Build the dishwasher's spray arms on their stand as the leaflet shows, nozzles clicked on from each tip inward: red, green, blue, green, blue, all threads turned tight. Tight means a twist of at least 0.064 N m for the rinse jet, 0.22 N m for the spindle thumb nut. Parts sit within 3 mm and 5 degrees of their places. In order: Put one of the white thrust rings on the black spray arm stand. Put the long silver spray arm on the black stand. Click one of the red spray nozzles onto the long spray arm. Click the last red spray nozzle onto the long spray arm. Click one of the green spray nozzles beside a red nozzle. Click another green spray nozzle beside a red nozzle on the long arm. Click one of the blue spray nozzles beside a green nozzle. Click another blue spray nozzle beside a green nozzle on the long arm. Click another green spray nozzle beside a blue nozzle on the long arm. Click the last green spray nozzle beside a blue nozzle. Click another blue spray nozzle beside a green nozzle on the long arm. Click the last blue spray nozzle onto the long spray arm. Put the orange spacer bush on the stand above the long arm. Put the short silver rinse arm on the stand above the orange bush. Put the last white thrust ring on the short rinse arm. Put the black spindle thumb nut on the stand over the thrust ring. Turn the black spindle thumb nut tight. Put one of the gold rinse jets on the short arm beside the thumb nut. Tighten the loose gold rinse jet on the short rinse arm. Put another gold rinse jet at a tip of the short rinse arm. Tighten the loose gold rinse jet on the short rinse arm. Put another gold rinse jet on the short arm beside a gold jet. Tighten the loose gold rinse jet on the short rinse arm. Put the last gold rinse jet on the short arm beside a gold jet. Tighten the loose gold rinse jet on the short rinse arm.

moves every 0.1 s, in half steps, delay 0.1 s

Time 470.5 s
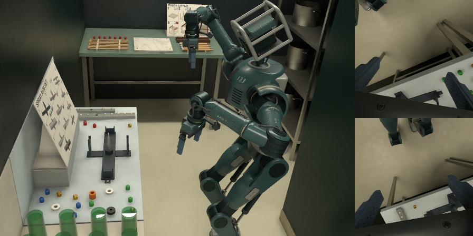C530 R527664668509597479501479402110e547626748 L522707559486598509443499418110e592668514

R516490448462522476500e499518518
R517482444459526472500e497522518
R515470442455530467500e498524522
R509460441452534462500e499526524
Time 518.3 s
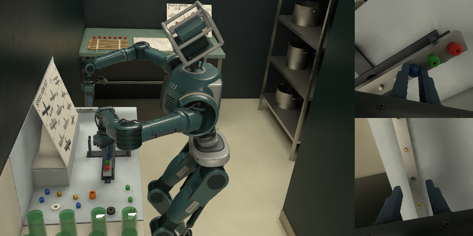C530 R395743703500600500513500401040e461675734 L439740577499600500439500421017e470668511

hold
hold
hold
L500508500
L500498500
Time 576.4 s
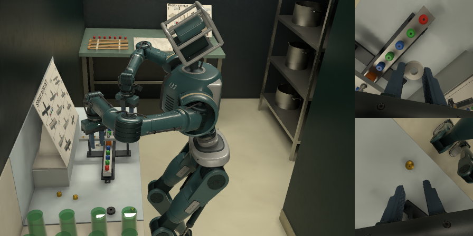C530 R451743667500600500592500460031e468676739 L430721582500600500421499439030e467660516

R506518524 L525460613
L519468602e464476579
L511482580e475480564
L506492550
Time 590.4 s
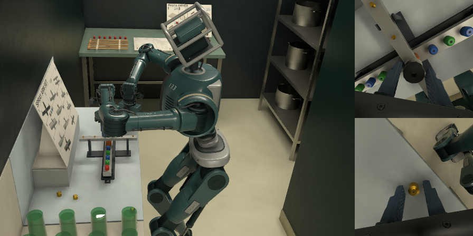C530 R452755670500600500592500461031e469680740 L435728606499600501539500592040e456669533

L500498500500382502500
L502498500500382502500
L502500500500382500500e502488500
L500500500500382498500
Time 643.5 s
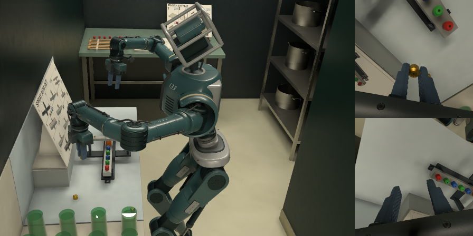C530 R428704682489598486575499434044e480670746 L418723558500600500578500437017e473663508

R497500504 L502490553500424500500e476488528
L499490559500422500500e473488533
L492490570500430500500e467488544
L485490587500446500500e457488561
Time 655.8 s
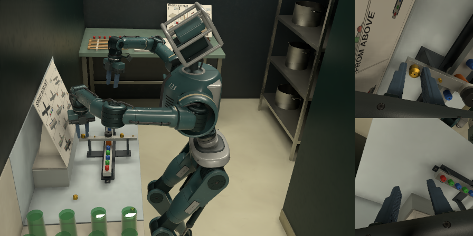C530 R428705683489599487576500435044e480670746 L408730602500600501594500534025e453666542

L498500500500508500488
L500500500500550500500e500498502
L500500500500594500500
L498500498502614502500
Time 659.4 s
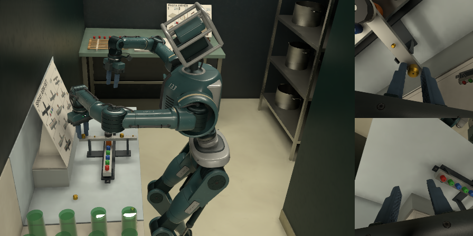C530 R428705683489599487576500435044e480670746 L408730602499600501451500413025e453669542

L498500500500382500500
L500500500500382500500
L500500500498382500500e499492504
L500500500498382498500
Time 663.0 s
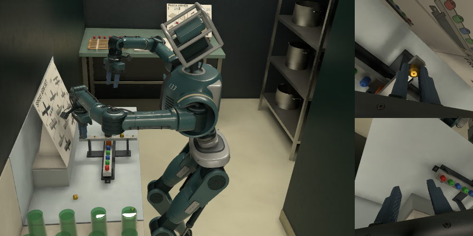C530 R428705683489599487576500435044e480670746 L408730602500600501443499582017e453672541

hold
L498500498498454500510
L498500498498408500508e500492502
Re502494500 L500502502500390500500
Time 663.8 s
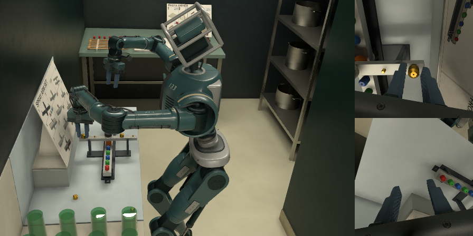C530 R428705683489599487576500435044e480669746 L408730601500600501400500492025e453671542

L500500500500390500500
L500500500500392498500
L500500500500392498500e500492502
L500500500498390500500
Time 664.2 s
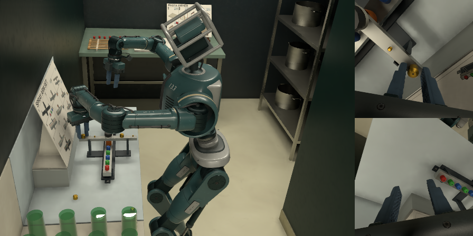C530 R428705683489599487576500435044e480669746 L408730602500600501438501422025e453670541

L500498500498390500500
L500500500500392500500
L500500500500392500500e503492496
L500500500500390500500
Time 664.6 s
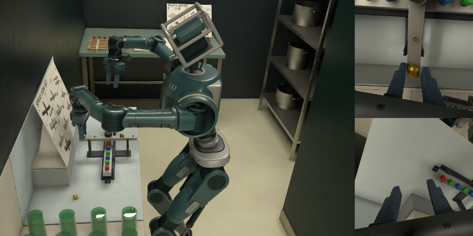C530 R428705683489599487576500435044e480669746 L408730601499600501515501401025e453669542

L500500500500390500500
L500500500500392498500e500494502
L500500500500392498500
L500500500500390500500
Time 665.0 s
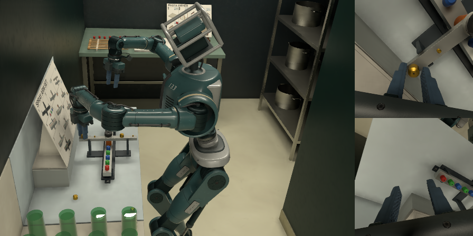C530 R428705683489599487576500435044e480669746 L407730601500600501583501444025e453668542

L500502500500398500500e500492502
L500500500500436500500
hold
hold
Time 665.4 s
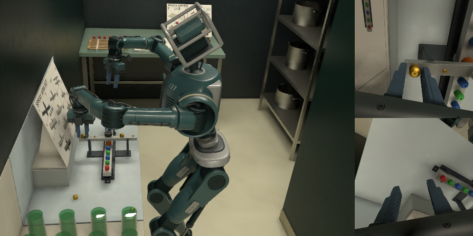C530 R428705683489599487576500435044e480669746 L408730602499600501600501500025e453666542

L500500500500500500500
hold
L500500500500508500488
L500500500500546500500
L500500500500588500500
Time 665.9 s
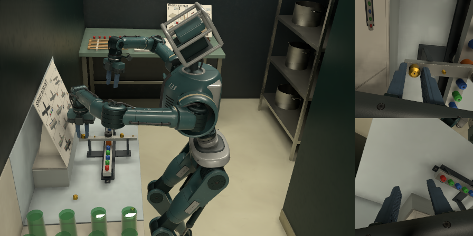C530 R428705683489599487576500435044e480669746 L408730602499600501600501493018e453667542

L498500500500606500500e500506500
L500500500500610500500
L500500500502610502495
L500500500502610500500e500502498
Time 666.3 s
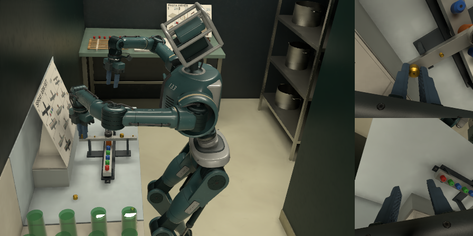C530 R428705683489599487576500435044e480669746 L408730602500600501566501425017e453669542

L500500498500610500500
L500500498500612502500
L500500498500610500500e500504500
L500500498500610500500
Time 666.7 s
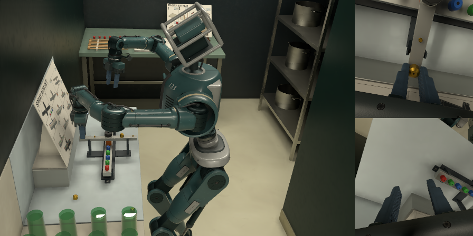C530 R428705683489599487576500435044e480669746 L408730602499600501488501401017e453670542

L500500498500610500500
L500500498502610500500e500500498
L500500498502610500500
L498500498500612502500
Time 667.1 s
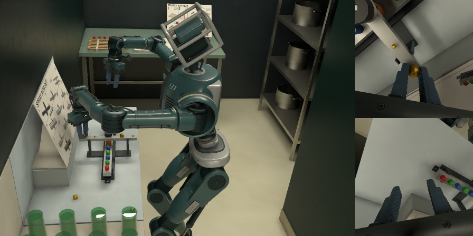C530 R428705683489599487576500435044e480669746 L408730602500600501419501441018e453670541

L498500500500612502500
L498500500500604502500e500502500
L498502500500564500500
L500500500500524500500
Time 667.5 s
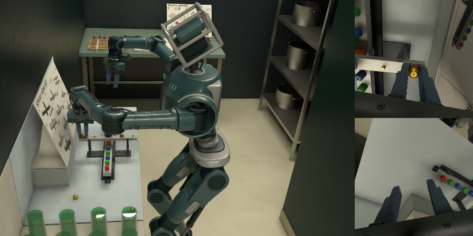C530 R428704683489599487576500435044e480669746 L408730601500600501401500514018e453671542

hold
hold
L500500500500544500500
L500500500502588500500e500498500
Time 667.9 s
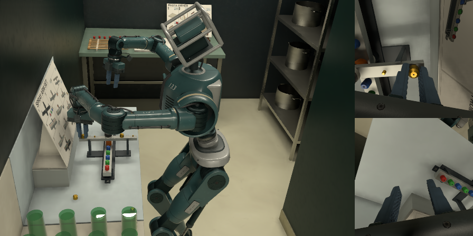C530 R428705683489599487576500435044e480669746 L408730601500600501402500522017e453672541

L500500502502604500500
L500500500500598502500
L500500500500562502500
hold
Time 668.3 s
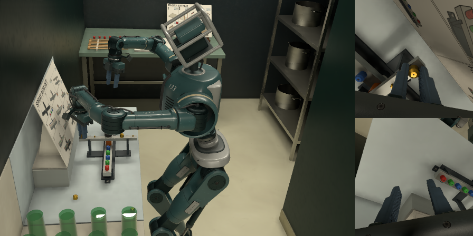C530 R428705683489599487576500435044e480669746 L408730602499600500440499580017e453672541

hold
hold
L500500500500500500514
hold
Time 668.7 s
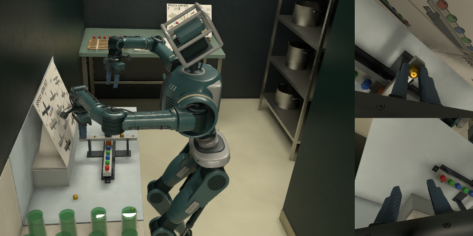C530 R428705683489599487576500435044e480669746 L408730602499600501443499582017e453672541

hold
hold
L502490498
L503468494
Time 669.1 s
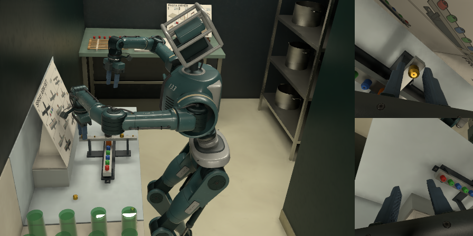C530 R428705683489599487576500435044e480669746 L408729601499600501443499582031e453672541

L512460472500492500500
L527470436500476500500e525478434
L535486407500456498500e538484412
L533500394500438498500
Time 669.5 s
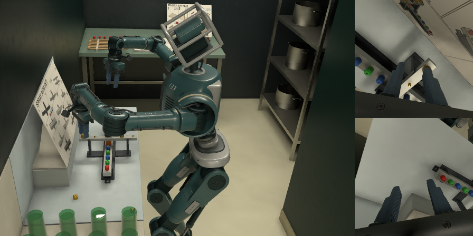C530 R428705683489599487576500435044e480669746 L413723589499600501430499571031e458668529

L529512394498428498500
L522518398498424498500
L515522405498424500500
L508526408498424500500e543506449
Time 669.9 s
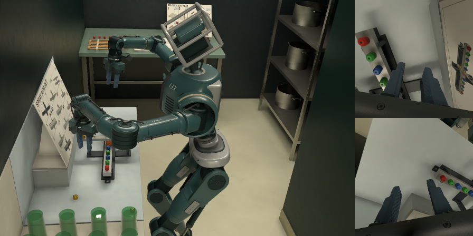C530 R428705683489599487576500435044e480669746 L417726567499600500403499523031e469670512

L504530409498424498500e544506454
L502536409500424498500e543512458
L497542404500426500500
L489550398498430500500
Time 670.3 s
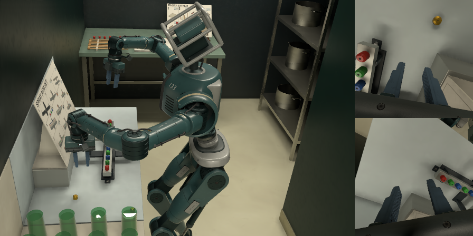C530 R428705683489599487576500435044e480668746 L418734546500600501406500466031e478672502

L486554406498442500500
L484552424498464500500
L489538451500484500500
L494518480
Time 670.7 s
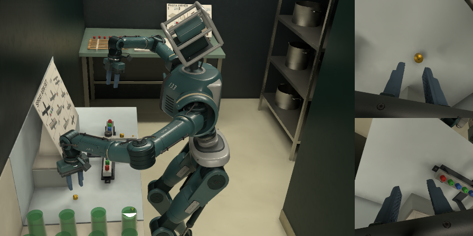C530 R428705683489599487576500435044e480669746 L415745530500600500420501439031e482677500

hold
L500498502
hold
hold
L500520500
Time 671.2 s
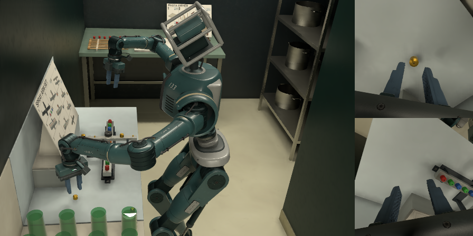C530 R428705683489599487576500435044e480669746 L415745529500600500420500439031e482677499

L500540500
L500546500e497512504
L500538498e493508505
L502522498
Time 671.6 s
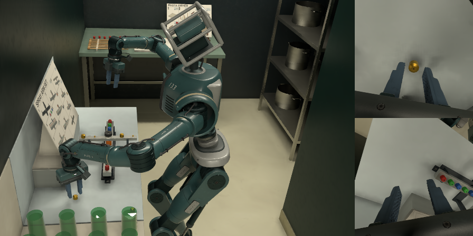C530 R428705683489599487576500435044e480669746 L415753529500600500420500440031e481680500

L500506500
hold
hold
L500500500500498500469
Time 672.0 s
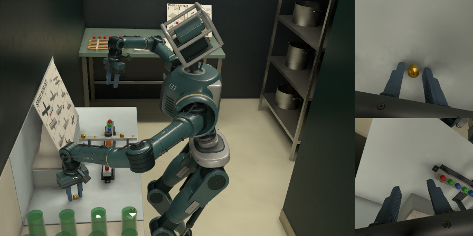C530 R428705683489599487576500435044e480669746 L415754529500600500420500440031e481680500

hold
L500500500500500500500
hold
hold
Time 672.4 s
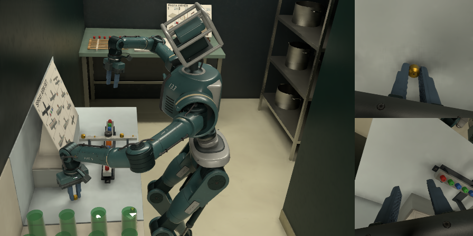C530 R428705683489599487576500435044e480669746 L415754529500600500421500439017e481680500

hold
L502496502
L501478515500496500500
L502458531500488500500
L503448558500464500500
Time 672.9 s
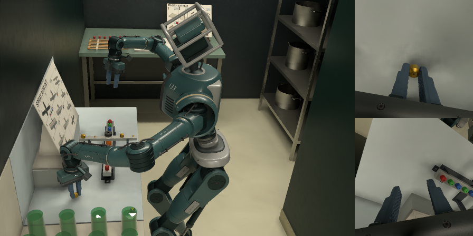C530 R428705683489599487576500435044e480669746 L415750532500600500423500436017e481679500

L505448578498438500500
L506454583498426500500
L506462575500424498500e471482523
L505468566500422498500e475480524
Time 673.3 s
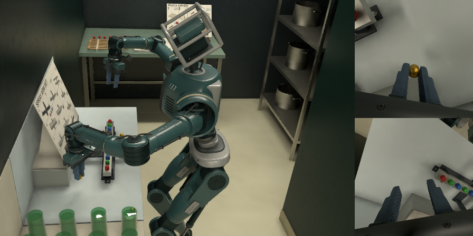C530 R428705683489599487576500435044e480669746 L416740549500600500464500407017e476675505

L506472564500422500500e475486524
L504474562500422500500e477488524
L505474560500422500500e474488528
L505474560498422500500e476486528
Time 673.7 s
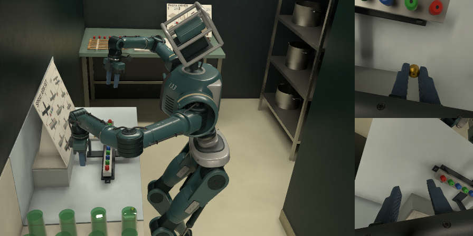C530 R428705683489599487576500435044e480669746 L417734563500600500522500403017e470672510

L504474562500422500500e473484533
L504476562500422500500
L504474564500422500500
L505474566500422500500
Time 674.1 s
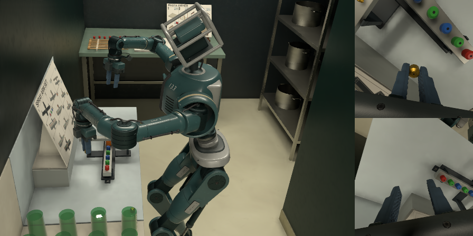C530 R428705683489599487576500435044e480669746 L418728577500600500573500431017e464669518

L505472570500422500500
L505470580500422500500e471476555
L507472589500428500500e468472567
L507480581500450500500
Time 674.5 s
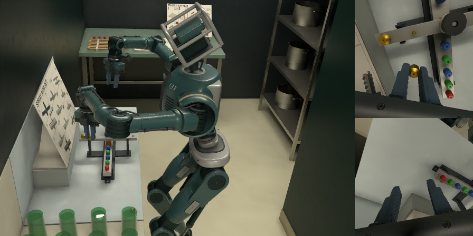C530 R428705683489599487576500435044e480669746 L419722594500600500598500481017e458664530

L506488564500472502500
L503496535500488500500
L500500512
hold
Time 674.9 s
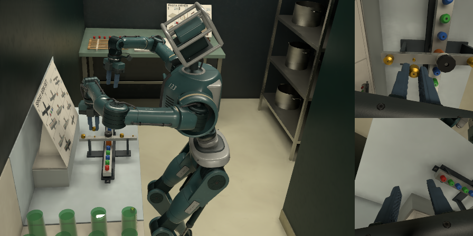C530 R428705683489599487576500435044e480669746 L420721603500600500600500494017e455663537

hold
hold
L502516500502500502500
L502532500501500504500
L500534500
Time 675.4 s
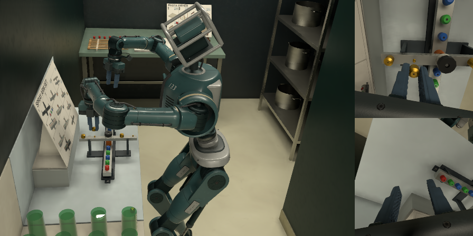C530 R428705683489599487576500435044e480669746 L420723603499600501600501494017e455665536

L500528500500500502500
L500520502
L500512500
L500510500
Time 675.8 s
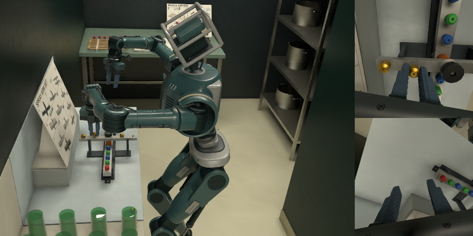C530 R428705683489599487576500435044e480669746 L420728603498600501600502494017e455667536

L500510500
L500508500
hold
hold
